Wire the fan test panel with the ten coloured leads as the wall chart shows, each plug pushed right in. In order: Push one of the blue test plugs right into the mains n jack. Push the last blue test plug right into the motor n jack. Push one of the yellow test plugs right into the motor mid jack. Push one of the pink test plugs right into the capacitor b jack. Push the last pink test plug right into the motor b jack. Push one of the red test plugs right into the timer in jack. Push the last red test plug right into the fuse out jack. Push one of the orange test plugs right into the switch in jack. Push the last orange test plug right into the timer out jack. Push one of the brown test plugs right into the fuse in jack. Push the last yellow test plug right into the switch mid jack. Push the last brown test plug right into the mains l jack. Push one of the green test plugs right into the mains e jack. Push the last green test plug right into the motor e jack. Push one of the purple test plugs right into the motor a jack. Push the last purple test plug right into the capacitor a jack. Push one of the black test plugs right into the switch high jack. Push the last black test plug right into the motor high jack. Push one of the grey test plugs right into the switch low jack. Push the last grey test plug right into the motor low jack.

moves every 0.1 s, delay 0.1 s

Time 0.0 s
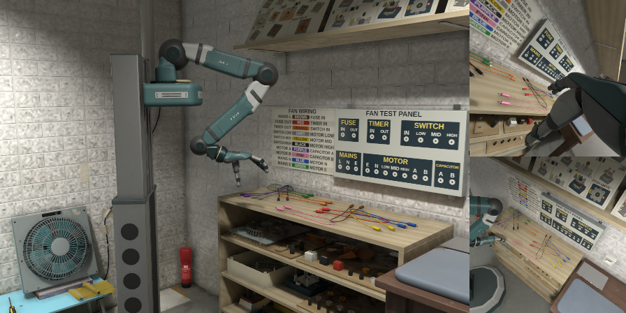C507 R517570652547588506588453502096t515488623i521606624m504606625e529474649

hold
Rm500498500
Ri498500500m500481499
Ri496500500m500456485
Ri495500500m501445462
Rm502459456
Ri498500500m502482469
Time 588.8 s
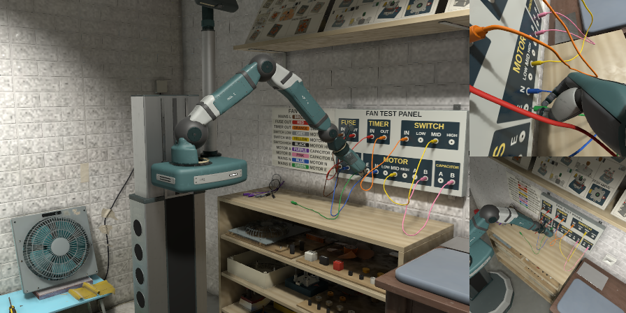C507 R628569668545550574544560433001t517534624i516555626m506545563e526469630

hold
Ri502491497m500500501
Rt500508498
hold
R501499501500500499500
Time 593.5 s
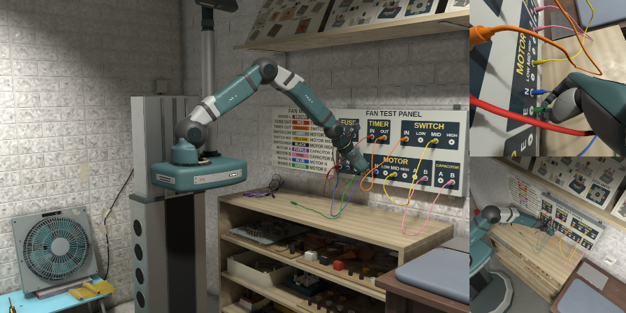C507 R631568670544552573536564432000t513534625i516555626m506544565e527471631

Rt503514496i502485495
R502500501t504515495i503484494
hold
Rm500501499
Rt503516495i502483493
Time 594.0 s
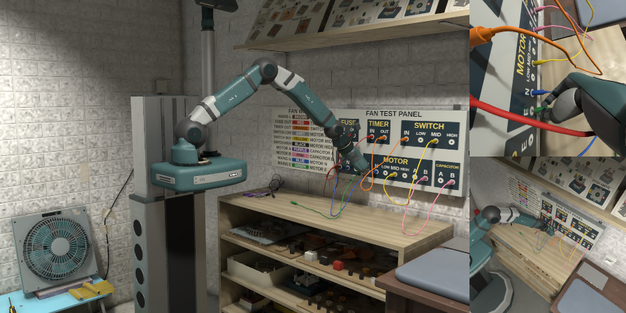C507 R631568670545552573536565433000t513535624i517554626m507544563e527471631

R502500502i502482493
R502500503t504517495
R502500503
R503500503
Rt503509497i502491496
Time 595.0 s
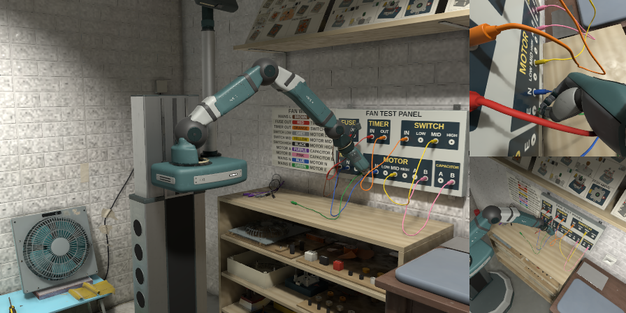C507 R632568671545551573536565433000t514539624i517550625m507544563e528472631

Rt502501500i500500499m500500504
Rt501494500i498510501m500499507
Rt501491500i497515501m500499509
Ri498515501m500500506
Ri499510498m500500504
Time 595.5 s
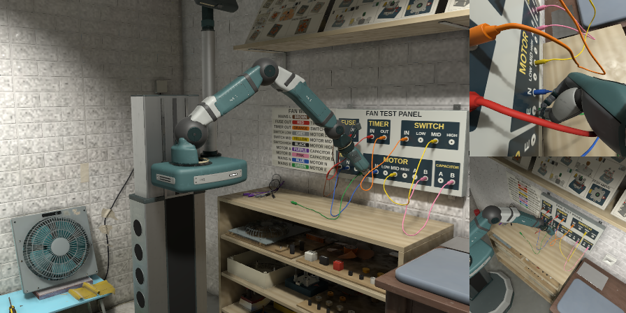C507 R632568671545552573536565433000t515534624i516555627m507543571e528472631

Ri500504499
Ri499503500
R498500498i499503501
R495500496i499503500
R493500494i499503500
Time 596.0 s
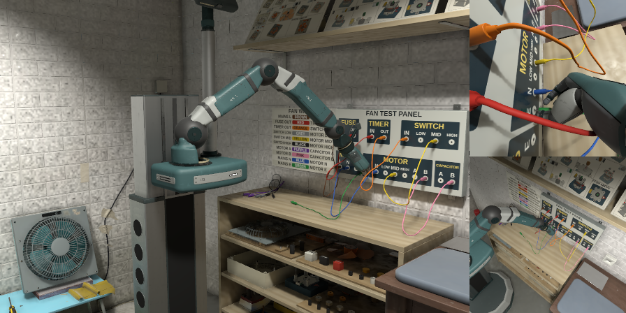C507 R632568671545552573536565433008t515530624i515563625m507543575e528472631

R493499494
R494499495
Ri500502501
R499500499
Ri500499500
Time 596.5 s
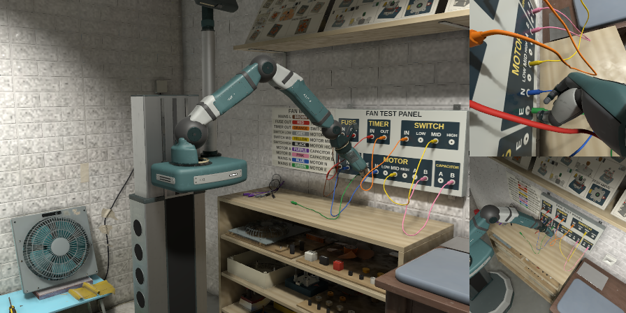C507 R629568668545552573536564432009t515530624i515565625m507543575e526470630

hold
R500500500500499499500t500501500i500497499
R500502502500498494500t501506499i501493499m500500498
R501504503501496488500t500501500i500498500m499500500
R501505504501495485500t501507498i501493498m500500498
R501505504500495484500t500498501i500502501m500500501
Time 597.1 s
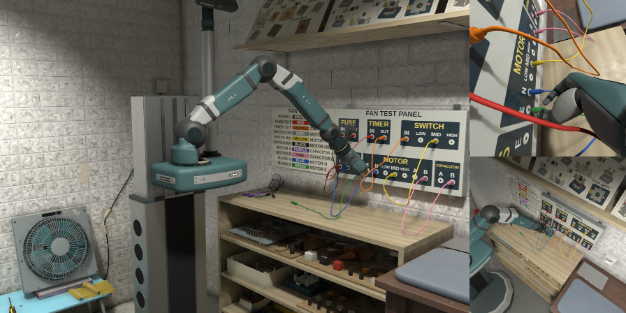C507 R629569669547547574543561434004t515533624i516560625m506543573e526470630

R501504504500496485500
R501503503501497489500i499505501
R500502502501499494500
hold
R500500501500500500500
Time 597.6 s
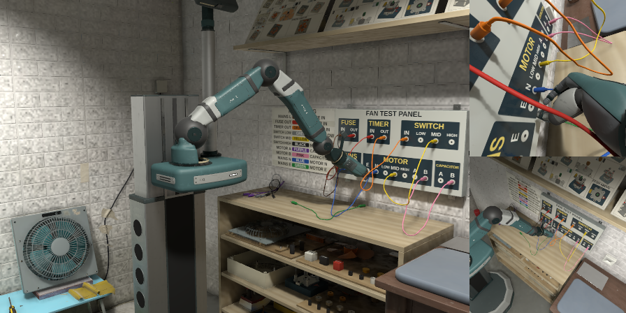C507 R630571671552536578560550437006t515531625i515562625m506543574e528473631

Rt500507499i501496500
hold
Rt500506500i501496500
Rt500504500i500496500
Rt500503500i500496500
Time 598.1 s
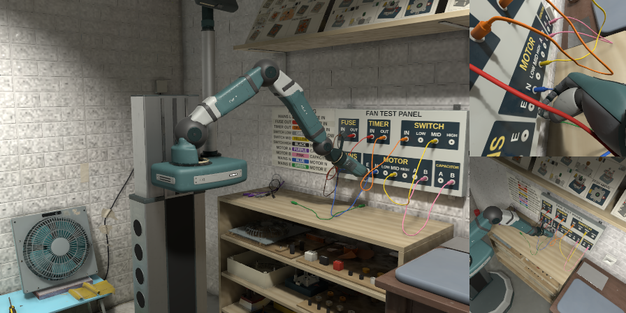C507 R630571671552536578560550437000t515537624i516559625m506543574e528473632

Rt500504500i500495500
Rt500504500i501495500
Rt500504500i501495500
R500499500499500502500t500505500i501495499
R502496500495499509500i501494499
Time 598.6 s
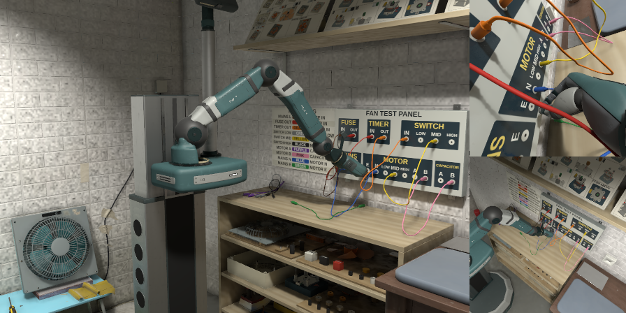C507 R630571671552536578560550437000t516541625i517554626m506543574e528473632

R502493501493498512500t500506499i501494498
R502495502496498508500t500507497i501492497m500500499
R503498503t502518493i503482493m500500497
R505500503t503531487i505472486
R506499504t504537483i506469482m500500497
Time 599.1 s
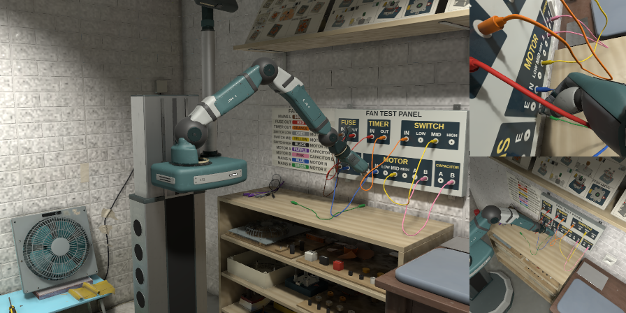C507 R631569672545547576555553435000t515540625i517550625m506543573e527472631

R506499505m500500497
R506499505i506470482m500500497
R506499505500499500500m500500497
R504499504m500500497
Rm500500497
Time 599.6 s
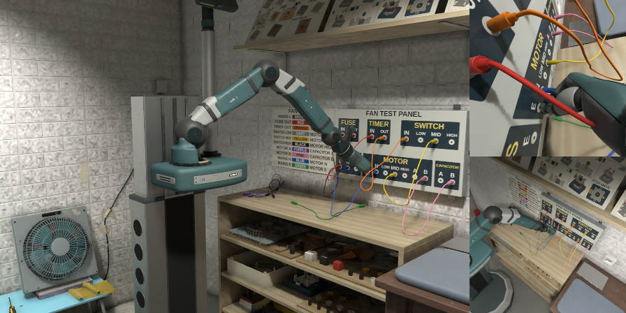C507 R634569674544547576555553435000t510544625i518549625m507544569e529474632

Rm500500497
Ri505475485m500500497
Rt510525488i504482489m500500497
Rt510525488m500500497
Ri504481488
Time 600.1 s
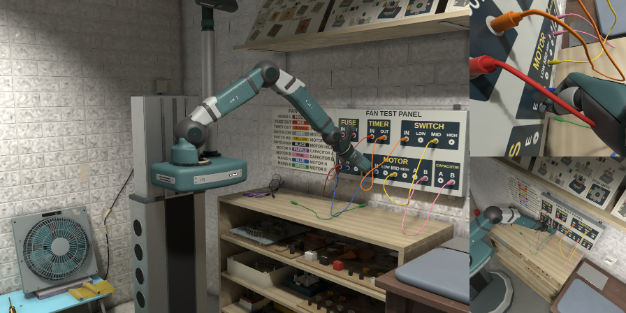C507 R635568675544547576555553435000t508552622i519539621m506546566e529474632

hold
Rm500499498
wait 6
R497501498500500500500m500499499
R493502495t509517492i502488492m500498500
R494501496t508498500i499506501m500498503
R496499497500500500500t507482502i497521504m500497506
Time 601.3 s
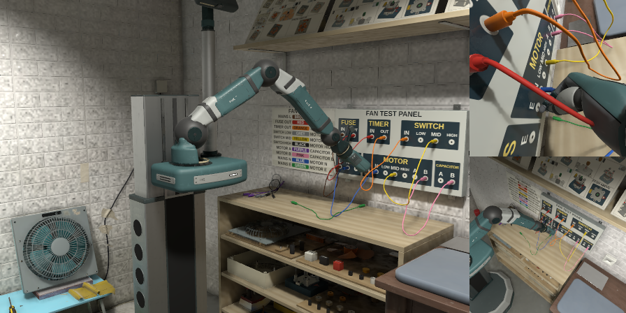C507 R633569673544548576555553435000t508552622i519539621m506546566e528473632

R490498490500501500500t506479503i496525505m500499505
R484498483500502500500m500500504
R487498486m500500504
R495499495t503494501m500500502
Rm500500501
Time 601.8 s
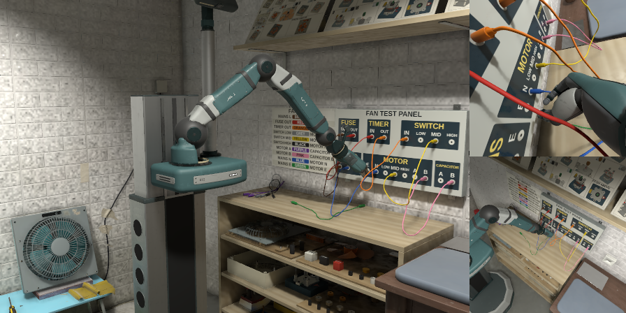C507 R628568668546548575554553434007t514531624i515563625m506544573e526469630

Rm500499501
Rm500499501
hold
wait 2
R492498492500501500500
R483497484500502500500
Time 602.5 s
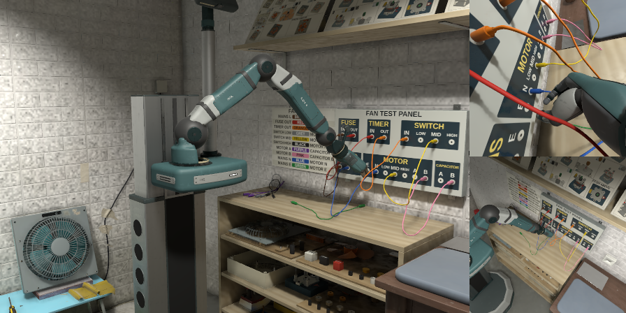C507 R628568668545548575554553434008t515530624i515563625m506544575e525469630

R474495477500503500500
R468495473501504500500
R464496471502505500500
R461497470503506501500
R458498472504507501500
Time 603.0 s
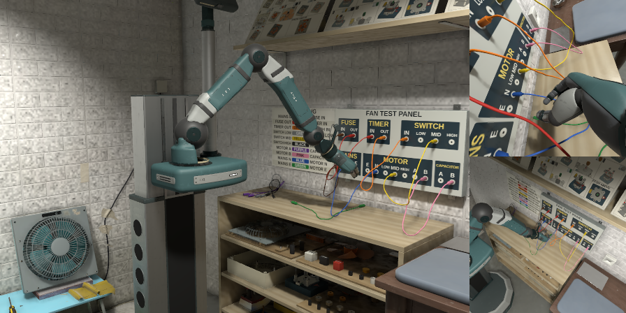C507 R614566656550546573550554432008t515530624i515563625m506544575e517460624

R457499475504507501500
R457501486501502501500
R459504498498497501500
R468505507496493501500
R478504511495492500500
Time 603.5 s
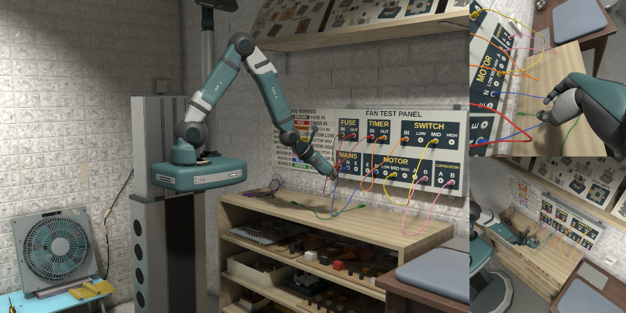C507 R591566646554545571545556430008t515530624i515563625m506544575e506451620

R488503508497495500500
hold
hold
hold
hold
hold
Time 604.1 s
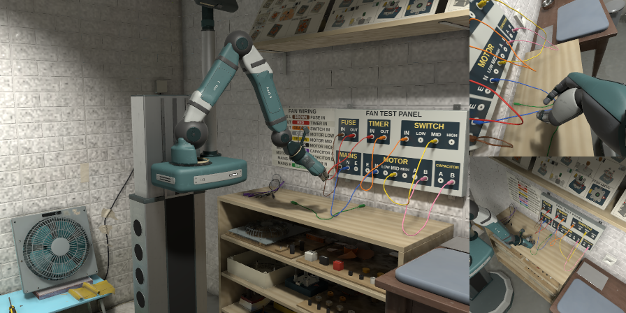C507 R585568649549548573549553431008t515530624i515563625m506544575e505450621

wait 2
R496502505497496500500t500497500i500503500
R491504510495492499500
R487507515493489499500
R484509518491487499500
R484510519490485498500
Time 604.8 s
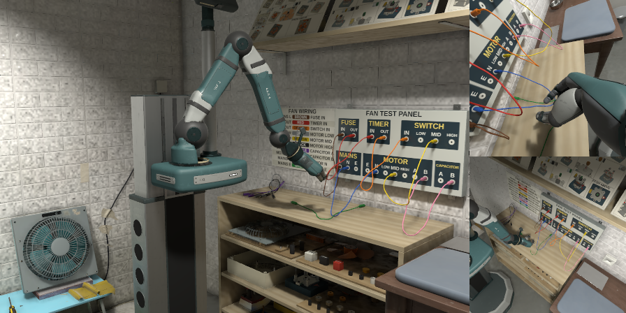C507 R581570653542553574557548433012t515528624i515566625m506544575e505451623

R485510519490484498500
R487509519490484498500
R489508518490485498500
R491507517490485497500
R492508516490485497500
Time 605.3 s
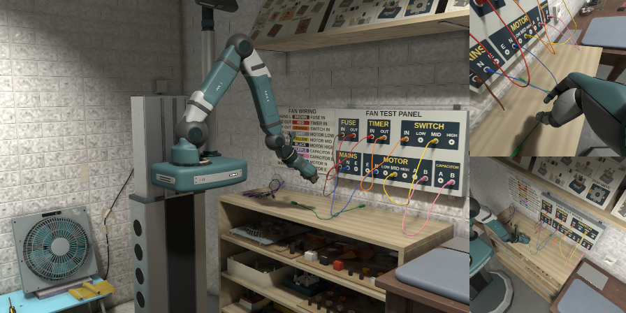C507 R573575662523566572576534445012t515527624i515566625m506543575e506452627

R493508516490485497500
R493508516490484497500
R493507516490484497500
R494507515490485497500
R495508515490485497500
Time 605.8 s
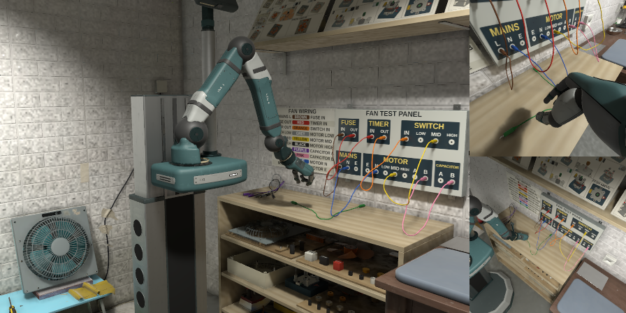C507 R569580670507578562591520464012t515527624i515566625m506543575e507454631

R495508516490484497500
R495508516491484496500
R494508515491485496500
R495509516491485496500
R496510516491484496500
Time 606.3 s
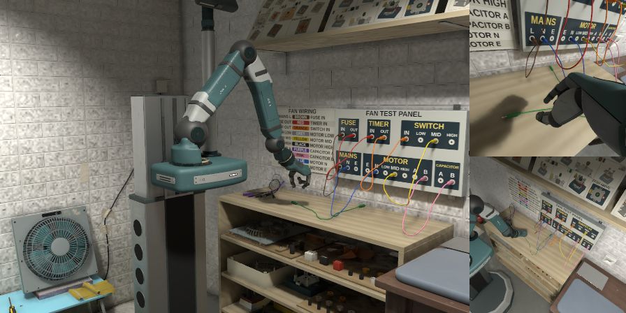C507 R566585677497588547599509490012t515527624i515566625m506543575e509456636

R496511516491484496500
R497511517491484496500
R498513518491484496500
R500515519491484496500
R501516518492485496500
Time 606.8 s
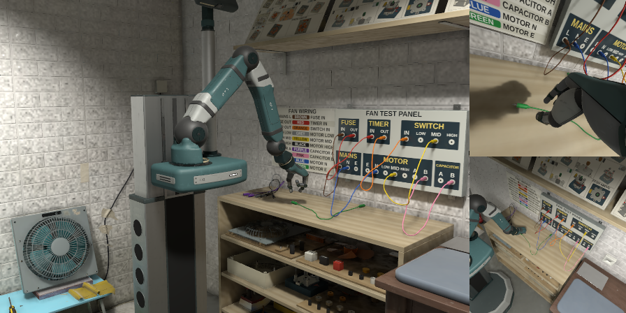C507 R564592686492595529598502519012t515527624i515566625m506543575e511461642

R502516517493487496500
R502513514495490497500
R501509510496493498500
R500504505498496499500
R500501502
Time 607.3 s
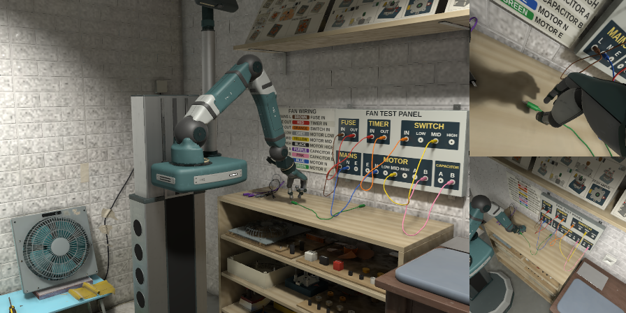C507 R565599693493599515592501540012t515527624i515566625m506543575e515468649

hold
hold
R499507506499497499500
R499513512498495499500
R500516511499496499500
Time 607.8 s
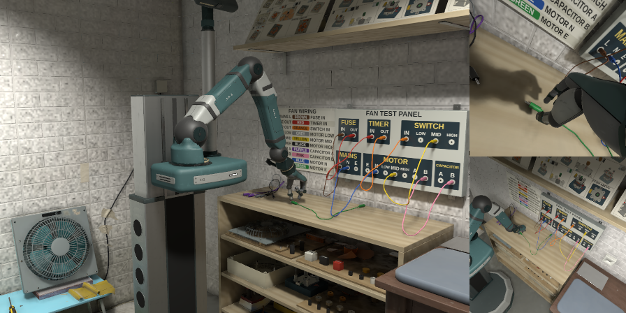C507 R565602695493599513590500544012t515527624i515566625m506543575e515469650

R500515505
R500509501
R500502500500500500500
hold
hold
Rt500506500i500496500
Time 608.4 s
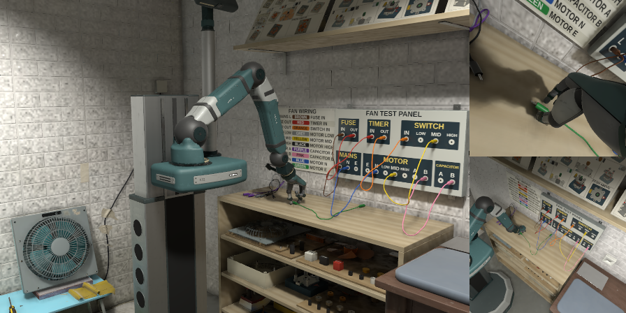C507 R565606697493599512589500546013t515527624i515566625m506543575e518474653

hold
Rt500506500i500496500
R500502500t500506500i500495500
Rt500506499i500495500
Rt500507499i500495500
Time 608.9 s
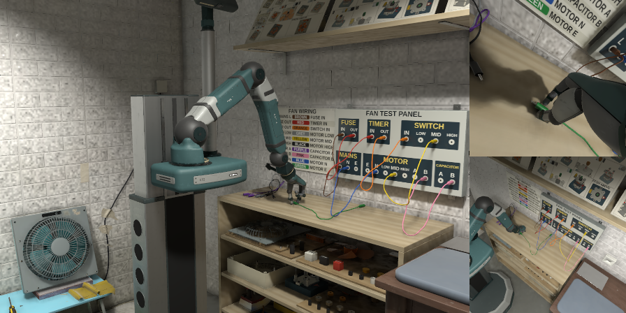C507 R565606697493599512589500546006t515531625i516560626m506543574e517474653

Rt501507499i501495500
hold
Rt501504499i501496499m500500499
Rt501507497i501492497m500500497
Rt501510497i501491496
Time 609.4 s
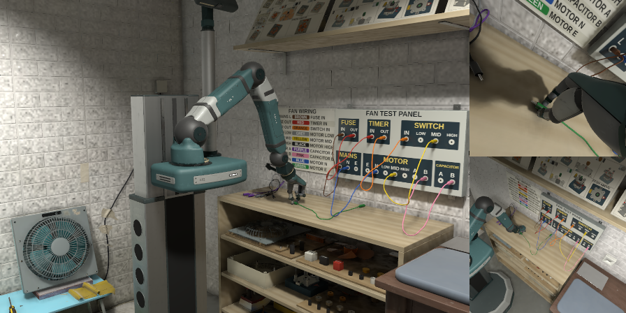C507 R565606697493599512589500546001t515534625i516557626m506543574e517474653

Rm500500497
R501501500502503501500t501511497i502491497m500500497
R502501500506509503500m500500497
R504501499509513504500m500500497
R504501499510514503500
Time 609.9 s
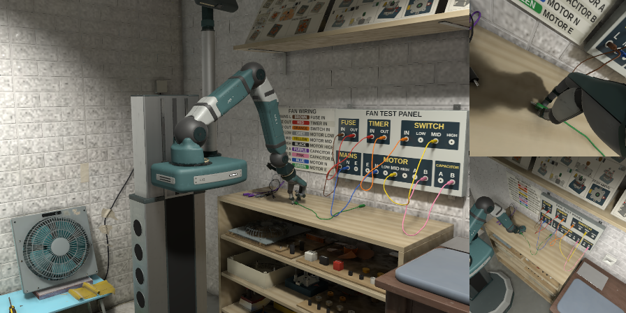C507 R566606698492598519593500538000t515534624i517556625m506544569e518474653

R503502499511514503500i501491497m500500497
R503502499511513503500
R504502499512513502500m500500497
R504502499512513502500
R503503499512512502500m500501497
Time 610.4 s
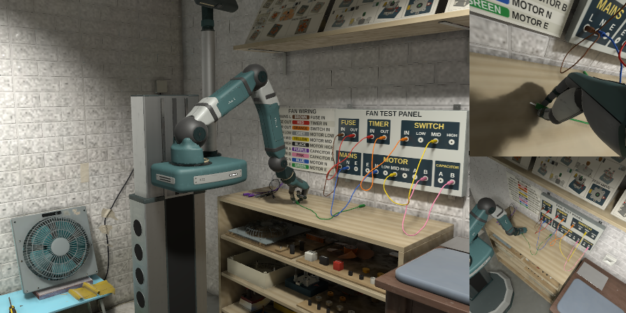C507 R568606698494592540599500514000t515535624i517556626m506544565e520476653

R503503499513512501500
R503503499514511500500
R503503499514510499500
R503503499514510499500
R503504500515509499500
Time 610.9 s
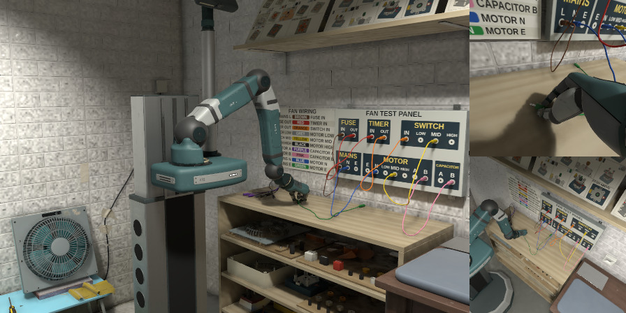C507 R569606699504579561600500494001t515535624i517556626m506545563e523480654

R503504500515509498500
R503504499515508498500
R503504500516507497500
R504504500516506497500
R502504499512505497500t500505499i500495499
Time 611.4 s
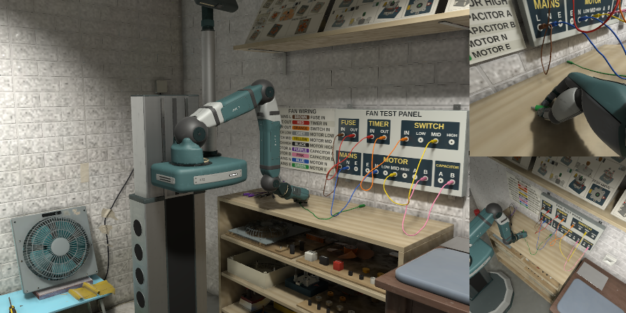C507 R571607699516559579598500480000t516535624i517556625m506545563e527490656

R501503499506502499500t500499500i500499500
R500501500502501500500t500498500i500502500
R500501500t499496500i500503500
hold
Rt499498500i500502500
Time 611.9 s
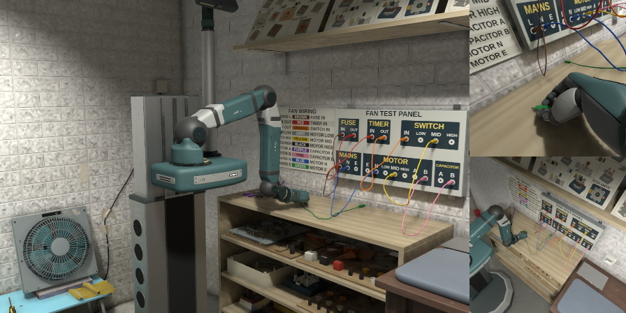C507 R572607699520552583597500477004t517533624i517558626m506545563e529495657

hold
hold
R500501499t499498500
R500501498i499501499
Rt498504500i500495500m500499512
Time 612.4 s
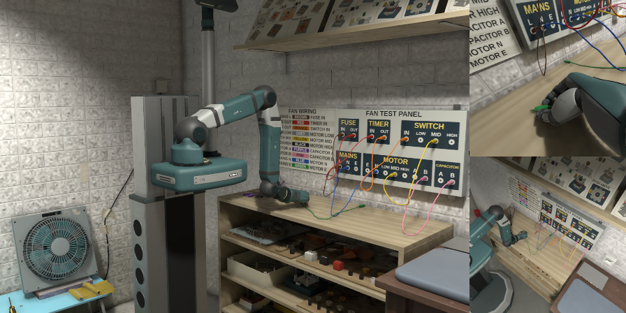C507 R572607699520552583597500477005t517531624i517559626m506545563e529495657

Ri500496500
R499501499t498505500i500496500
Rt499503499i500497499m500500502
Rt499506498i501493497m500500498
Rt499509497i501490496m500500497
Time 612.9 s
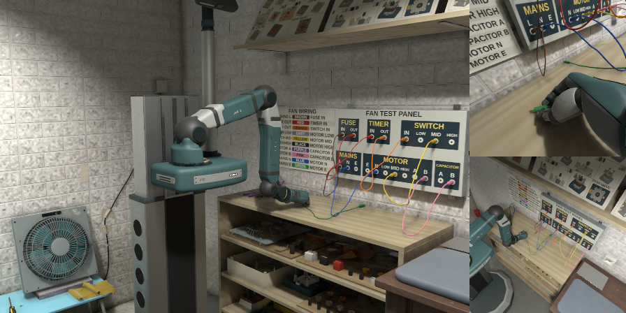C507 R572607699520551583597500476002t517533625i516558626m506543574e529495657

Rm500500497
Rt499510497m500500497
Rm500500497
Rm500500497
hold
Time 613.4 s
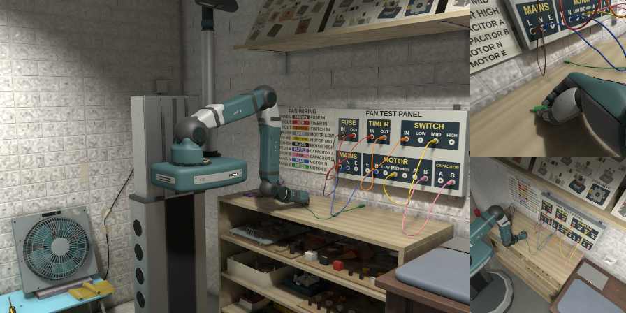C507 R572607699520552583597500476001t517534624i516556625m506544569e529495657

R500498499t499513496i502488496m500500497
R499493497t499514495i502487495m500500497
R499487497t500512496i502489496m500500497
R500483498t500508498i501493498m500500497
R500486499500500500500t500506498i501495498m500501498
R500493499i501494498
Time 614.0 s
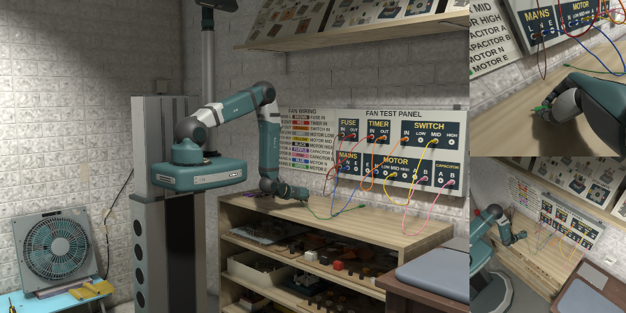C507 R572603698520552583597500476001t516534624i516556625m507544565e527490656

hold
hold
hold
R500495497503502502500
R500490493506505505500
